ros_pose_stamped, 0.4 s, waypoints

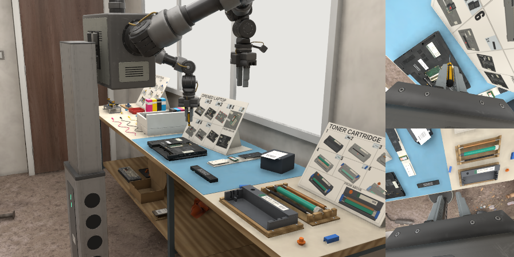R 449 -291 1242, 0 0 -100, -1 -100 0, 30. L 566 366 957, 0 0 -100, 69 -72 1, 14. Base. Camera -498 -1609 1457, 47 85 -24, 88 -48 0
right_pose: {position: {x: 0.4491, y: -0.2905, z: 1.2417}, orientation: {x: 1.000, y: -0.003, z: 0.001, w: 0.000}}
right_gripper: {position: 0.0299}
left_pose: {position: {x: 0.5656, y: 0.3656, z: 0.9572}, orientation: {x: 0.928, y: 0.372, z: 0.001, w: 0.002}}
left_gripper: {position: 0.0136}
base: {forward: 0.0000, left: 0.0000, turn_left: 0.000}

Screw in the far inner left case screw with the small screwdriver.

right_pose: {position: {x: 0.4492, y: -0.2906, z: 1.2415}, orientation: {x: 1.000, y: -0.003, z: 0.001, w: 0.000}}
left_pose: {position: {x: 0.5667, y: 0.3652, z: 0.9567}, orientation: {x: 0.655, y: 0.756, z: 0.002, w: 0.001}}
left_gripper: {position: 0.0000}
